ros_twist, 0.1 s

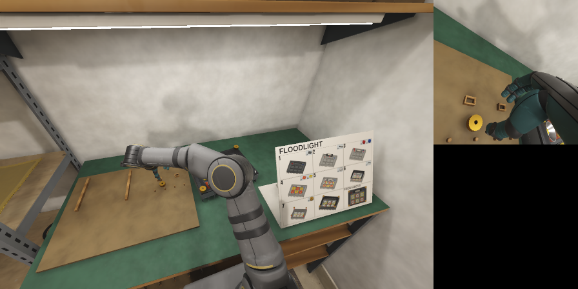R 560 201 83, 0 0 -100, 84 -55 0, 47, tips 12 9 104, 18 69 105, 3 69 105. Base. Camera 22 133 619, 75 -25 -62, -31 -95 0

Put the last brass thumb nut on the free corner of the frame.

twist: {linear: {x: -0.003, y: 0.005, z: -0.051}, angular: {x: 0.00, y: 0.00, z: 0.00}}
gripper: {position: 0.047}
thumb: {thumb_x: 0.000, thumb_y: 0.000, thumb_z: 0.000}
index: {index_x: 0.000, index_y: 0.000, index_z: 0.000}
middle: {middle_x: 0.000, middle_y: 0.000, middle_z: 0.000}
cmd_vel: {linear: {x: 0.000, y: 0.000}, angular: {z: 0.00}}
